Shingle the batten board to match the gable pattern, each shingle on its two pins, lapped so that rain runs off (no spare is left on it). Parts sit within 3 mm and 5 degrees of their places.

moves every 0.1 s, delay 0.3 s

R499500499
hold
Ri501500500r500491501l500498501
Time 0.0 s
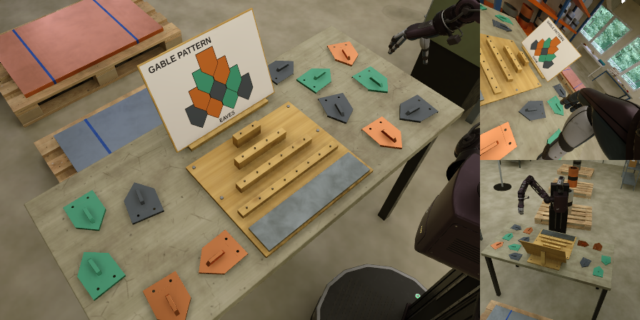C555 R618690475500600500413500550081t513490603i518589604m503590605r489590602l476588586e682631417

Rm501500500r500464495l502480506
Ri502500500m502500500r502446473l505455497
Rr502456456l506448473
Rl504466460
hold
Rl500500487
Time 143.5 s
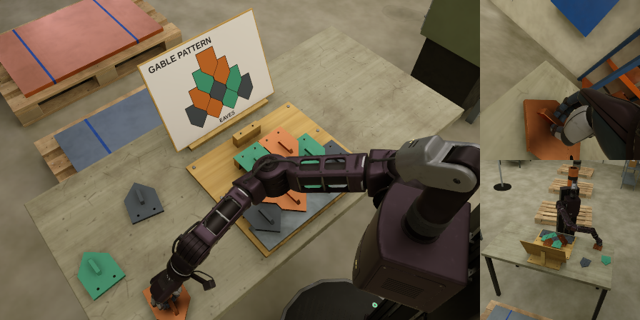C555 R452755322499600500416500445008t513531603i519551605m505551604r492533552l483533547e517705384

R501485499
hold
Rt501512496i499493498r500501499l500501499
hold
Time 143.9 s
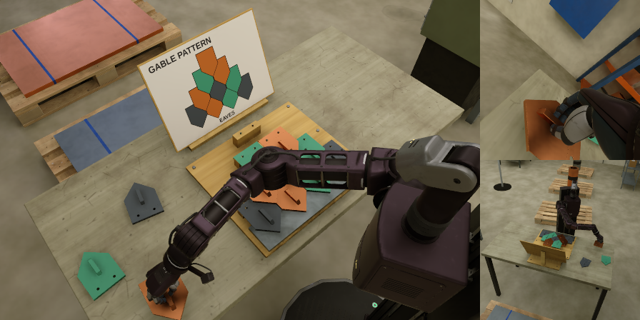C555 R452743322499600500416499445008t513531603i519551605m505551604r492533549l482533544e516699385

hold
R504491505
R507484513i500492498m500494498r500501499
R514483528500499500500e508491532
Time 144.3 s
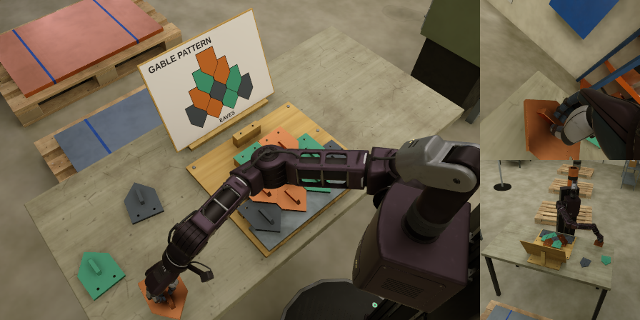C555 R451742322499600500416500445008t513531603i519551605m505551604r492534548l482535543e516699385

R520488542e515495544
R526493554500498500500e524497555
R529497560499498500500e532500558
R531498564499498500500e538500557
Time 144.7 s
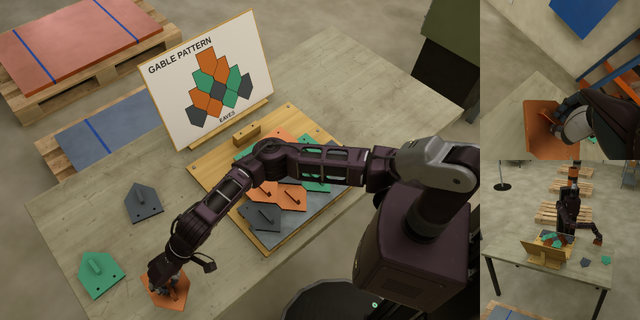C555 R456737333499600500417499444008t513530603i520550605m505551605r492535548l482535543e519697397

R531499564500498500500
R530500563500498500500
R530500563500498500500
R530500564500498500500
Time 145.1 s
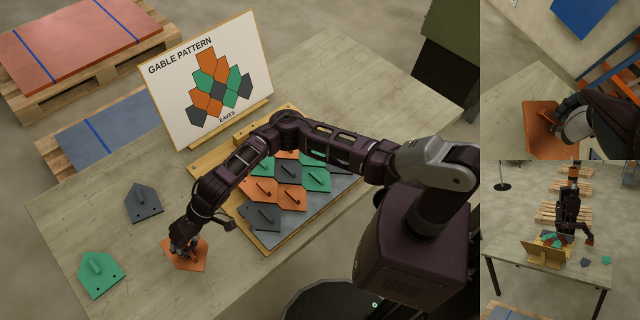C555 R467736355498600499418498443008t513530603i520550605m505551605r492535547l482535543e534697420

R531500563500498499500
R530500563500498499500e552494527
R530500563500498500500e550491522
R530499564500498500500
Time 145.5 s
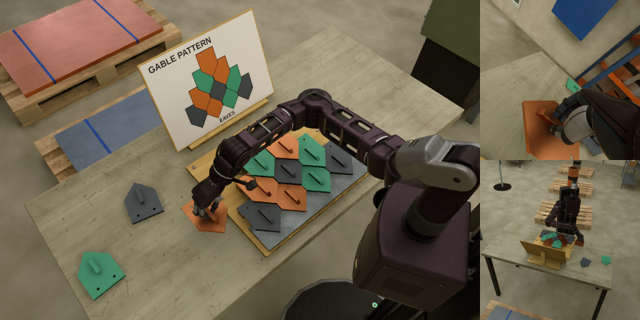C555 R479736381497600499420497440008t513530603i520550605m505551605r492535547l482535543e555697436

R530499563500498500500
R530499563500498500500
R529500562
R529501562500498500500
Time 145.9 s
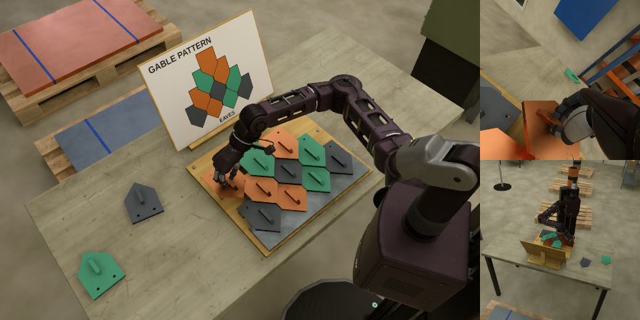C555 R491736407497600498421497438008t513530603i520550605m505551605r492535547l482535543e575694443

R528502558
R524504549
R518507537501499500500
R510508522t502513496i498492497r500501499
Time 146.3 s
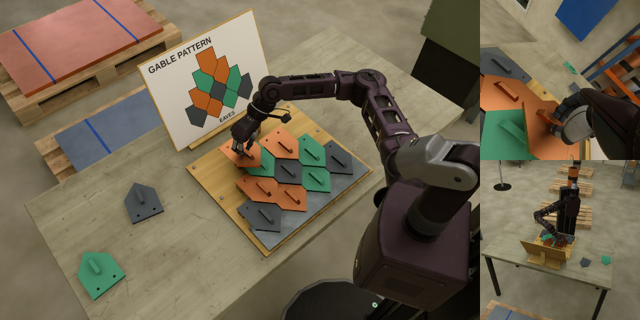C555 R504737436497600497423496436008t513530603i520550605m505551605r492535547l482535543e587692445

R505507509
R501504502
R500502499
hold
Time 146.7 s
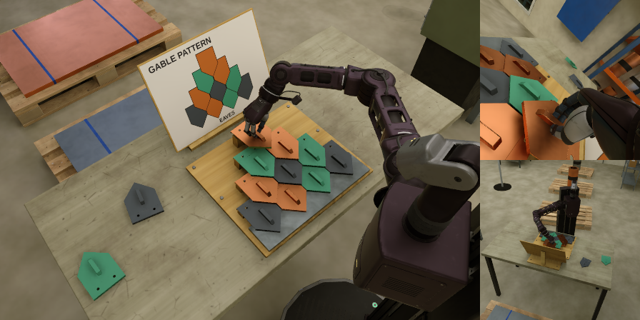C555 R509739447497600497424496435008t513530604i520550605m505551605r492535547l482535543e590693445

hold
R500499499
hold
hold
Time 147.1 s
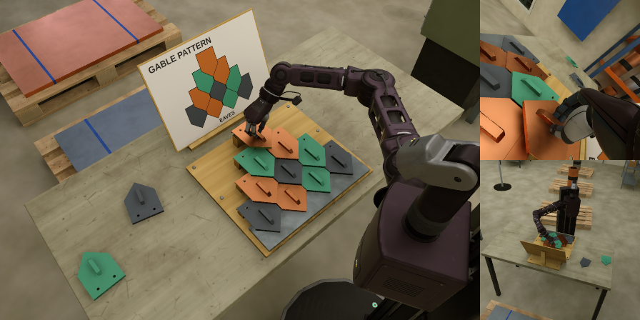C555 R509741447497600498424496435007t513530604i520550605m505551605r492536547l482535543e589693445

hold
hold
R500499498
hold
hold
R500499499
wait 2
R501502498500502501500
R501505497501505502500
R501507497
R501507498
R500506499
